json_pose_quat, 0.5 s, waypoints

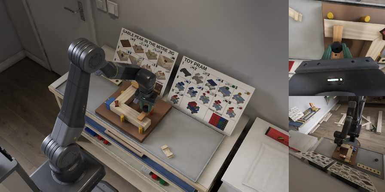R 527 -106 135, 0 0 -100, -16 99 0, 34. Base. Camera -173 -611 1226, 53 39 -75, 59 -80 0
{"arm": {"position": [0.527, -0.106, 0.135], "rotation": [0.000, -0.081, 0.997, 0.002], "gripper": 0.034}, "base": [0.000, 0.000, 0.000]}

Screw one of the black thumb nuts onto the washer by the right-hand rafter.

{"arm": {"position": [0.526, -0.106, 0.134], "rotation": [0.001, -0.129, 0.992, -0.002], "gripper": 0.046}}
